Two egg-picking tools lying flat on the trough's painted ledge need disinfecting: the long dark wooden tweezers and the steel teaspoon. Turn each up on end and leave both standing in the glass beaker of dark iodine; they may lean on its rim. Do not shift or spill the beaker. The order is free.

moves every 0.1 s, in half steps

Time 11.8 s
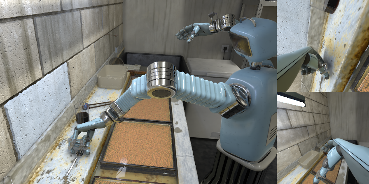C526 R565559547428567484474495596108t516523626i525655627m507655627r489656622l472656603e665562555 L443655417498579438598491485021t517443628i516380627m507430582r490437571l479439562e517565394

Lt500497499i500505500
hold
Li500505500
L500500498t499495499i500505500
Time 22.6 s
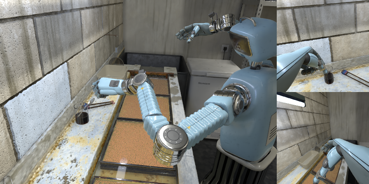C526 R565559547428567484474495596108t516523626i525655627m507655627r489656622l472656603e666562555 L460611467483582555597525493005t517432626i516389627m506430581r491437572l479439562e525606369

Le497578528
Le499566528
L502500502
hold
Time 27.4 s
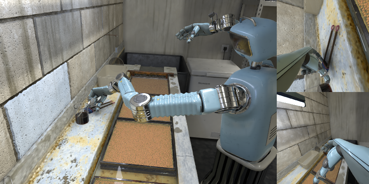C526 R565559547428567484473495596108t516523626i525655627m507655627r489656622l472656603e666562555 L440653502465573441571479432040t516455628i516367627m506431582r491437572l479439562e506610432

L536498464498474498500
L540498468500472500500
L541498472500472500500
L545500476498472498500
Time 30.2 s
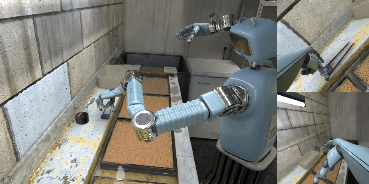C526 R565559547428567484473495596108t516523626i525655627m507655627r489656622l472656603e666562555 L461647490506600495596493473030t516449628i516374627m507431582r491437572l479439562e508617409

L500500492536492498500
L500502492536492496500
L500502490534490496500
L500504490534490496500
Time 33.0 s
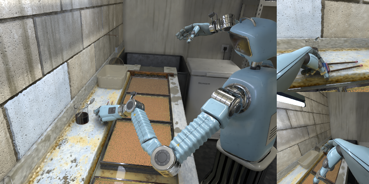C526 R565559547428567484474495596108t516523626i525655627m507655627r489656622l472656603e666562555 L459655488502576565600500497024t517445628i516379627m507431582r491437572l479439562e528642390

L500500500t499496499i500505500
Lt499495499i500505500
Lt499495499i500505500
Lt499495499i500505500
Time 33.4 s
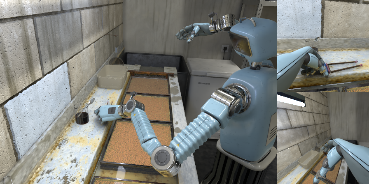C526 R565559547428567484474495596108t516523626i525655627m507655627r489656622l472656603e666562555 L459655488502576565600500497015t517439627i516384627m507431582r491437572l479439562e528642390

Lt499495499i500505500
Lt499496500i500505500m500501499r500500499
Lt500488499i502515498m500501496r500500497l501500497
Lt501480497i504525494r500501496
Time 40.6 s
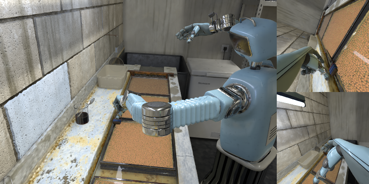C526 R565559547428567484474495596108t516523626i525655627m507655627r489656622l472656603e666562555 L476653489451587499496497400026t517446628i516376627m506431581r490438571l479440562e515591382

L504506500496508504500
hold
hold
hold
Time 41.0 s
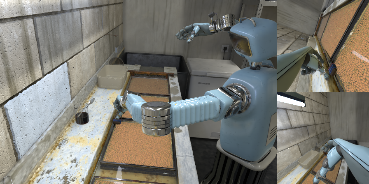C526 R565559547428567484474495596108t516523626i525655627m507655627r489656622l472656603e666562555 L477653489450587499494495400026t517446628i516376627m506431581r490438571l479440562e515591383

L496514500
L492528500
L494532502
L496530500
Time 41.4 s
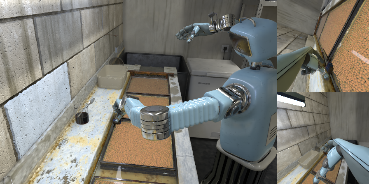C526 R565559547428567484474495596108t516523626i525655627m507655627r489656622l472656603e666562555 L475659489450587499494495400026t517446628i516376627m506431581r490438571l479440562e514596383

L498526500
L500522498t499497499i500503500
L502514494t499499500m500500499r500499499l501500499
L501506488t499497500m500500501r500499500l501500500
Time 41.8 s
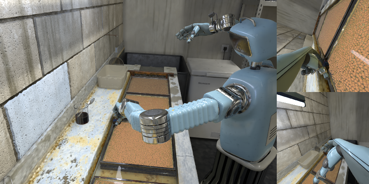C526 R565559547428567484474495596108t516523626i525655627m507655627r489656622l472656603e666562555 L475663488450587499494495400024t516445628i516378627m506431581r490437571l479440562e514599383

L500504490t500498500i500503500m500501499
L500506496i500501500m500501500r500500501
Li500503500m500501499r500500499l501500499
Li500499500m500500501r500500501l501500500
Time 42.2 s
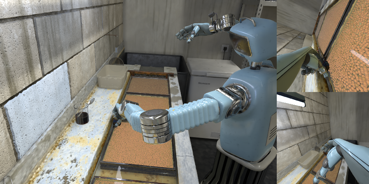C526 R565559547428567484474495596108t516523626i525655627m507655627r489656622l472656603e666562555 L475664487450587499494495400021t517443628i516381627m506431581r490437571l480440562e515599383

Lt499496499i500505500
Li500505500r500500501
Lt499495499m500501500
Lt499500500i500501500m501501500
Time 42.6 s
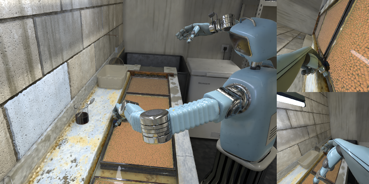C526 R565559547428567484474495596108t516523626i525655627m507655627r489656622l472656603e666562555 L475664487450587499494495400015t516439627i516384627m506431581r491437572l480440563e515599383

Lt500493500i501510499m501501498r500500498l500500499
Lt501484498i503521496m501501496r500501496l501500497
Lt501477496i504528493l501500496
Lt500478496r500500496
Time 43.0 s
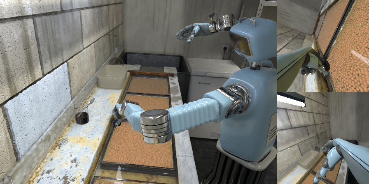C526 R565559547428567484474495596108t516523626i525655627m507655627r489656622l472656603e666562555 L475664487450587499494495400012t517437627i517386627m507431580r491438568l480440559e515599383

Lt500477496i504529493m501501496r500500496l501500496
Lr500500496
Lr499500496l501500497
Lr499500496l500500497
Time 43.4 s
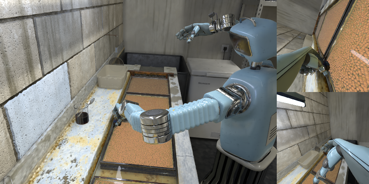C526 R565559547428567484474495596108t516523626i525655627m507655627r489656622l472656603e666562555 L475664487450587499494495400011t517436627i517385627m507431580r491438564l480439556e515599383

hold
Lr500500497l500500497
hold
Lr500499498l500499498
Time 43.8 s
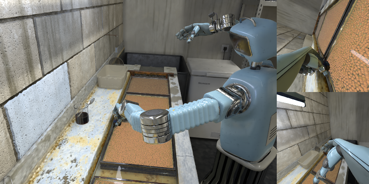C526 R565559547428567484474495596108t516523626i525655627m507655627r489656622l472656603e666562555 L475664487450587499494495400011t517436627i517385627m507431580r491439561l479439553e515599383

hold
hold
Lr499498499l500499499
hold
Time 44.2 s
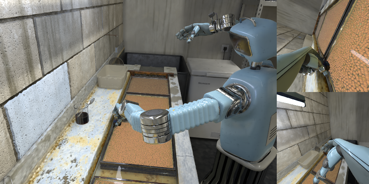C526 R565559547428567484474495596108t516523626i525655627m507655627r489656622l472656603e666562555 L475664487450587499494496400011t517436627i517385627m507431580r491437559l478438551e515599383

hold
Lr500498499
hold
hold
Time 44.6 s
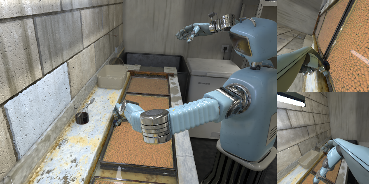C526 R565559547428567484474495596108t516523626i525655627m507655627r489656622l472656603e666562555 L475664487450587499494496400011t517436627i517385627m507431580r491436558l478437551e515599383

hold
hold
hold
hold
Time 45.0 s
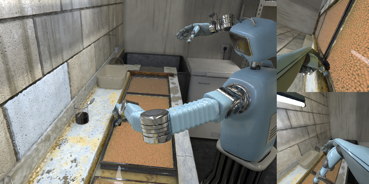C526 R565559547428567484474495596108t516523626i525655627m507655627r489656622l472656603e666562555 L475664487450587499494496400011t517436627i517385627m507431580r491435558l478437551e515599383

hold
hold
hold
hold
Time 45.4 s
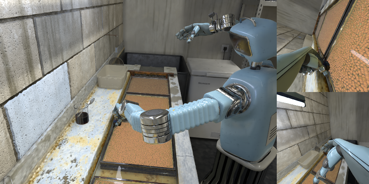C526 R565559547428567484474495596108t516523626i525655627m507655627r489656622l472656603e666562555 L475664487450587499494496400011t517436627i517385627m507431580r491435558l478437551e515599383

hold
hold
hold
hold
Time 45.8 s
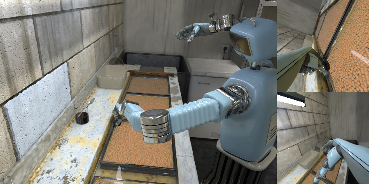C526 R565559547428567484474495596108t516523626i525655627m507655627r489656622l472656603e666562555 L475664487450587499494495400011t517436627i517385627m507431580r491435558l478437551e515599383

hold
hold
hold
hold
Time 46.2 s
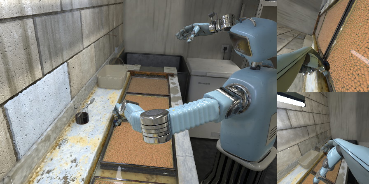C526 R565559547428567484474495596108t516523626i525655627m507655627r489656622l472656603e666562555 L475664487450587499494495400011t517436627i517385627m507431580r491435558l478437551e515599383

hold
hold
hold
hold
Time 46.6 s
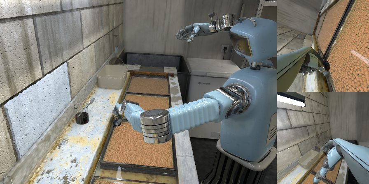C526 R565559547428567484474495596108t516523626i525655627m507655627r489656622l472656603e666562555 L475664487450587499494496400011t517436627i517385627m507431580r491435558l478437551e515599383

hold
hold
hold
hold
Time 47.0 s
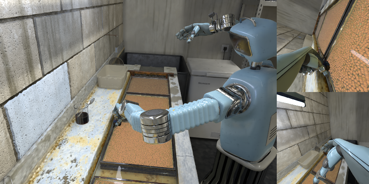C526 R565559547428567484474495596108t516523626i525655627m507655627r489656622l472656603e666562555 L475664487450587499494495400011t517436627i517385627m507431580r491435558l478437551e515599383

hold
hold
hold
hold
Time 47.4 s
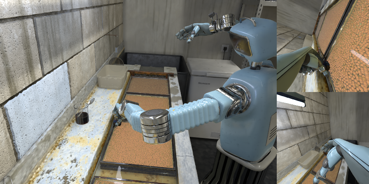C526 R565559547428567484474495596108t516523626i525655627m507655627r489656622l472656603e666562555 L475664487450587499494496400011t517436627i517385627m507431580r491435558l478437551e515599383

hold
hold
hold
hold
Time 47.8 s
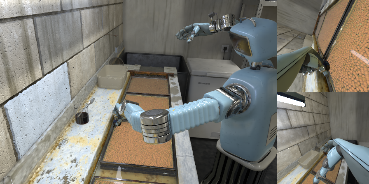C526 R565559547428567484474495596108t516523626i525655627m507655627r489656622l472656603e666562555 L475664487450587499494495400011t517436627i517385627m507431580r491435558l478437551e515599383

hold
hold
hold
hold
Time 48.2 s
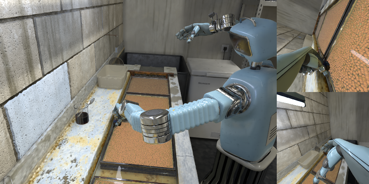C526 R565559547428567484474495596108t516523626i525655627m507655627r489656622l472656603e666562555 L475664487450587499494495400011t517436627i517385627m507431580r491435558l478437551e515599383

hold
L504486498
L510468498
L514448499
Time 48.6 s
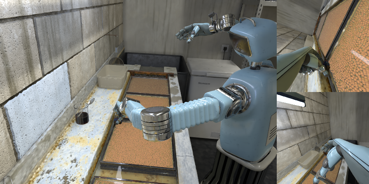C526 R565559547428567484474495596108t516523626i525655627m507655627r489656622l472656603e666562555 L477660487450587499494495400011t517436627i517385627m507431580r491435558l478437551e515596382

L514432499498502500500
L512418497494502502500
L508408496490502504500
L498402494482506507500
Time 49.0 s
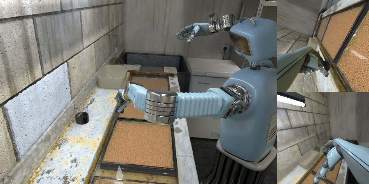C526 R565559547427567484474495596108t516523626i525655627m507655627r489656622l472656603e666562555 L479644486449586496493491401011t517436627i517385627m507431580r491435558l478437551e517580382

L488400491472510509500
L484398491468510508500
L482398491467510510500
L483398489467510510500
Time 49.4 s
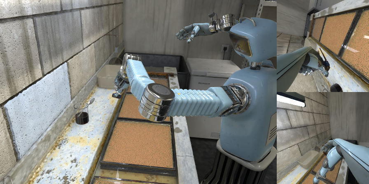C526 R565559547428567484474495596108t516523626i525655627m507655627r489656622l472656603e666562555 L475618483441578479486465407011t517436627i517385627m507431580r491435558l478437551e514580387

L483396489467510510500
L481398489465510512500
L479404489465510512500
L473412487463510512500
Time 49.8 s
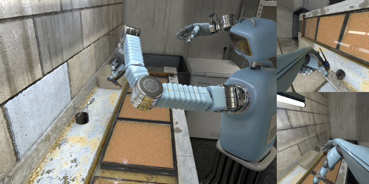C526 R565559547427567484474494596108t516523626i525655627m507655627r489656622l472656603e666562555 L470596479432566467483442420011t517436627i517385627m507431580r491435558l478437551e507580404

L465420484463510512500e492456580
L455434484463510512500e503446562
L447446479465510512500e507446552
L435462475465510514500e510454541
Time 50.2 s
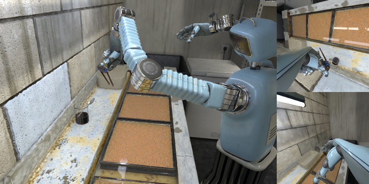C526 R565559547427567484474494596108t516523626i525655627m507655627r489656622l472656603e665562555 L459581474425550457482422440011t517436627i517385627m507431580r491435558l478437551e507570418

L421478470463510514500e510464541
L412496466463510514500
L406510465465512512500
L409514468469510513500
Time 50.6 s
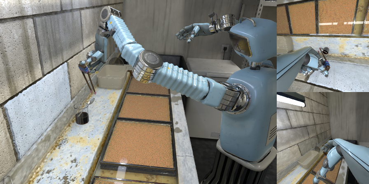C526 R565559547428567484474495596108t516523626i525655627m507655627r489656622l472656603e665562555 L439580466418532453485408463011t517436627i517385627m507431580r491435558l478437551e508565427

L421512470473508513500
L441510479480508509500
L463506488486506507500
L482502495492502506500
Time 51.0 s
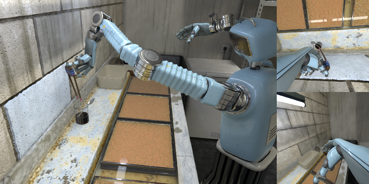C526 R565559547428567484474495596108t516523626i525655627m507655627r489656622l472656603e665562555 L427582462414522453489404476011t517436627i517385627m507431580r491435558l478437551e509565434

hold
hold
hold
hold
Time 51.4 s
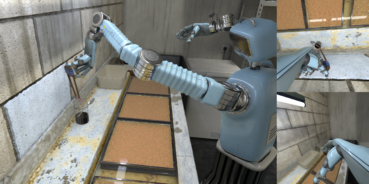C526 R565559547428567484474495596108t516523626i525655627m507655627r489656622l472656603e666562555 L427582462414521453489403477011t517436627i517385627m507431580r491435558l478437551e509565434

hold
L498504502500506500500
L496510504500512500500
L492518504502518498500
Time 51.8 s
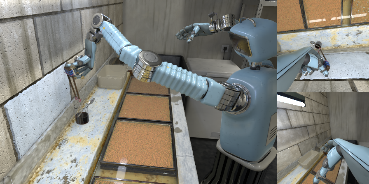C526 R565559547428567484474495596108t516523626i525655627m507655627r489656622l472656603e666563555 L426584463411521459488403477011t517436627i517385627m507431580r491435558l478437551e508566433

L490524506504524498500
L490526508504526498500
L490530508502524498500
L496536510502516500500
